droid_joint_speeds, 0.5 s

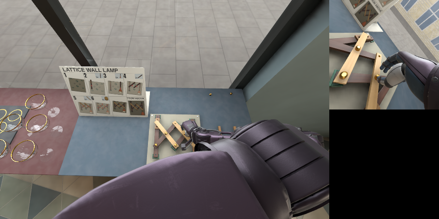R joints -16 56 -47 123 -19 -57 81, 264 -207 76, 0 0 -100, 100 -7 0, 18, tips 13 25 104, 20 56 105, 5 55 104, -8 35 48, -18 35 45. Torso joints 849. Base. Head -22 63. Camera 107 -27 750, 42 -17 -89, -38 -92 0

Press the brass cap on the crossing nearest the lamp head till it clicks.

[0.10, 0.00, -0.06, -0.05, 0.04, 0.02, 0.01, 0.73, 0.000, -0.002, 0.002, 0.000, 0.002, 0.000, 0.000, 0.002, 0.002, 0.000, -0.001, 0.008, 0.002, -0.001, 0.004, -0.001, 0.000, 0.000, 0.000, 0.00, 0.00]
